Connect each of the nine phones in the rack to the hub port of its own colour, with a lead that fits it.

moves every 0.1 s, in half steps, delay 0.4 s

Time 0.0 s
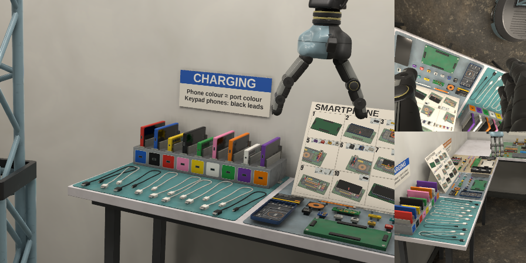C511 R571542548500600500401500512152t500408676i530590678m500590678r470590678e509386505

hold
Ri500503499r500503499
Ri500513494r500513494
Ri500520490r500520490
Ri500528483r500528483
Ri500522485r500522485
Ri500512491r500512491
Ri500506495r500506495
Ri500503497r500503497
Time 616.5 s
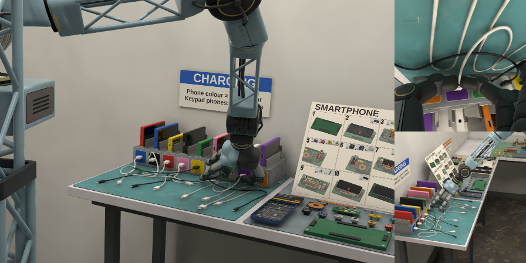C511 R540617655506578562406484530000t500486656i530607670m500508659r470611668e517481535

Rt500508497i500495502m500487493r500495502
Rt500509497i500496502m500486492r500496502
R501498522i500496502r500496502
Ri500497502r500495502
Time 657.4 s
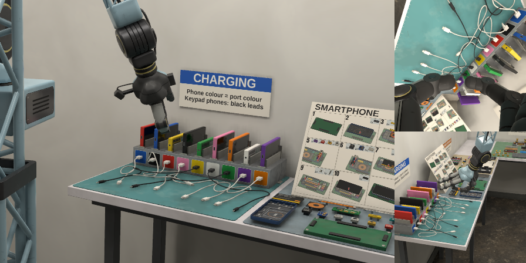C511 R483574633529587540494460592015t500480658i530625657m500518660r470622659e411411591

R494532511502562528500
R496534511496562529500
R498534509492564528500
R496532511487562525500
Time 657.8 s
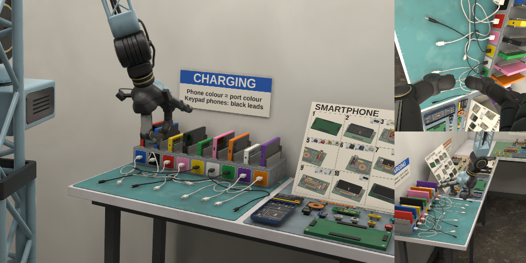C511 R482583635529590533550456575015t500480658i530625657m500518660r470622659e419415594

R494534511482562522500
R496534511478562521500
R498536511474560520500e543554532
R499536513469558517500e535564542
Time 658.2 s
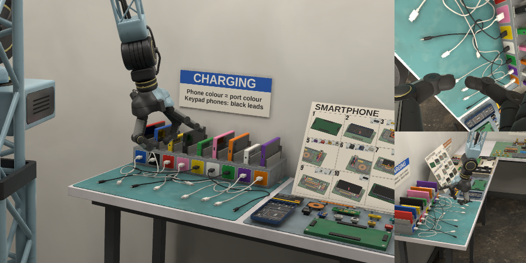C511 R481590637522596515586473543015t500480658i530625657m500518660r470622659e434418592

R498538511464558514500
R496538511461556510500
R498538509460548506500
R499536506464540504500
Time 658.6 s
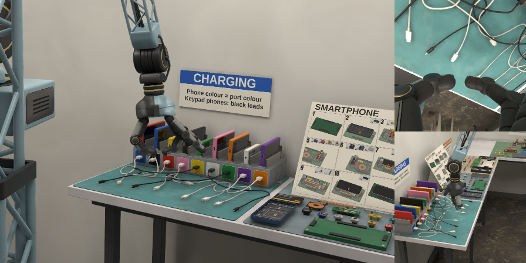C511 R480598639509599489600491502015t500480658i530625657m500518660r470622659e443429599

R500534502474526501500
R500530500486512501500
R500520500
R500508500500500500500
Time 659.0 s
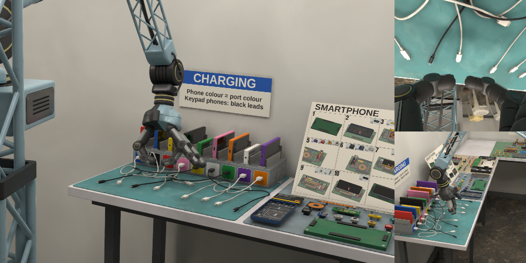C511 R479606640494592461594492466015t500480658i530625657m500518660r470622659e445448612

hold
hold
R502506498
R502514498
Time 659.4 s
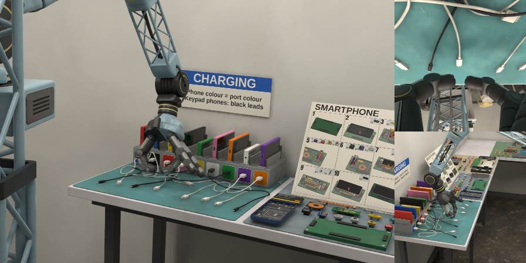C511 R479610640491589456592491462015t500480658i530625657m500518660r470622659e445456616

R504526497
R504532497
R502534498
R500530498
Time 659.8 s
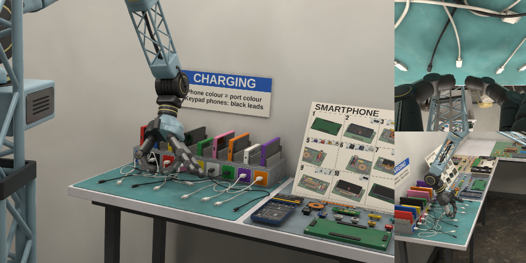C511 R479612640491589456592491462015t500480658i530625657m500518660r470622659e446456616

R498524500
R500518500
R500510500
hold
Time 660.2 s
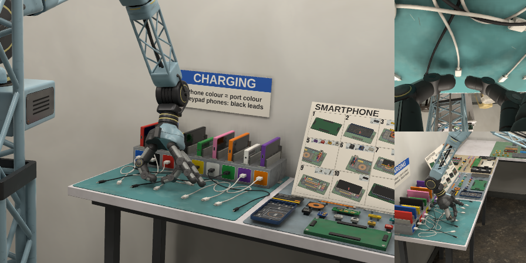C511 R480619639491589456592491462015t500480658i530625657m500518660r470622659e447462618

hold
R500500498t500500501
R500498498
hold
R499500496
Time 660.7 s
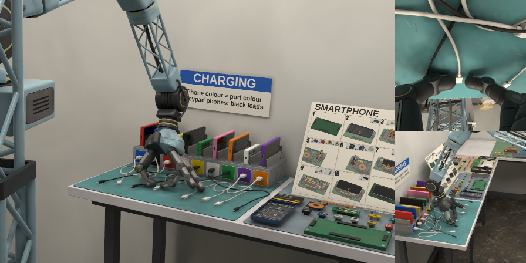C511 R480621640491589456592491462014t500480657i530625657m500518660r470622659e447464619

R499504496
R500506498
hold
Rt500499501
